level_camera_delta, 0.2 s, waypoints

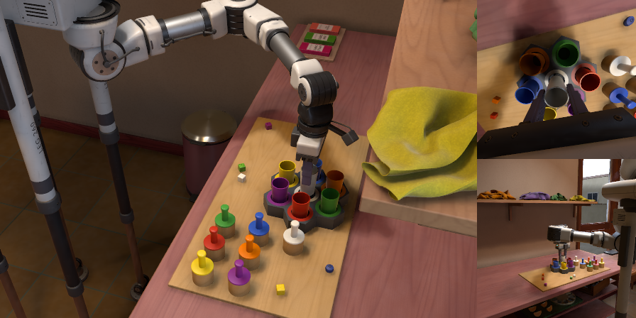R 160 783 926, 0 100 0, -32 0 -95, 40. Base. Camera 888, 0 62 78, 100 0 0

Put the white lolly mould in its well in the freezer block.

R499515500500500500497 B500500500
